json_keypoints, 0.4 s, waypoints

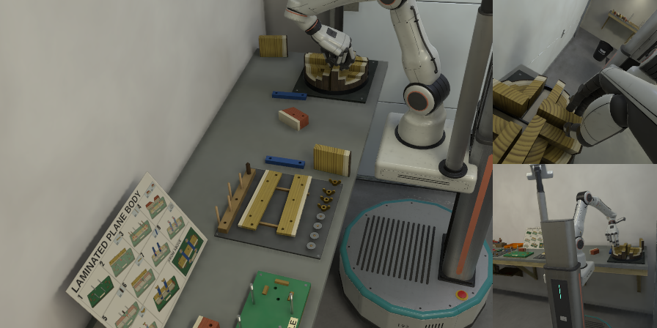R 411 -261 985, -1 -16 -99, -100 -1 1, 21, tips 21 45 176, 33 86 178, 9 87 178, -15 61 80, -31 59 72. Base. Camera 46 1541 2164, 30 -67 -68, -94 -33 -9
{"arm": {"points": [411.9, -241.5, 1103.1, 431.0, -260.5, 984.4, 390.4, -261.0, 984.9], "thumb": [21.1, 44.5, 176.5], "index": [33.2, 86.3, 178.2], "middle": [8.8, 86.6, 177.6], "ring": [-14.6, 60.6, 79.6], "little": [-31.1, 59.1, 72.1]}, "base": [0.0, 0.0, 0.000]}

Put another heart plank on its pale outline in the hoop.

{"arm": {"points": [411.7, -239.3, 1095.8, 423.9, -258.3, 977.2, 397.8, -258.7, 977.4], "thumb": [23.3, 63.0, 170.3], "index": [31.7, 76.6, 175.0], "middle": [8.7, 78.0, 173.9], "ring": [-14.5, 60.7, 79.3], "little": [-30.4, 59.1, 72.0]}, "base": [0.0, -0.2, 0.000]}
